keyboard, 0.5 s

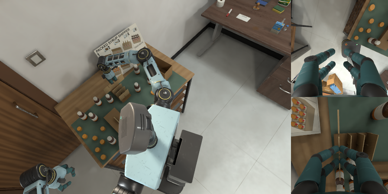R -377 1012 691, 0 100 0, 70 0 -72, 0, tips 19 -7 131, 19 6 131, -19 7 131, -19 -7 131. L -474 819 19, 0 100 0, 37 0 93, 20, tips 19 18 131, 19 -18 131, -19 -18 131, -19 18 131. Base. Camera 1148, -11 88 47, 99 12 0

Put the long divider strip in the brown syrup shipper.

R> d89 r51 w36 e15
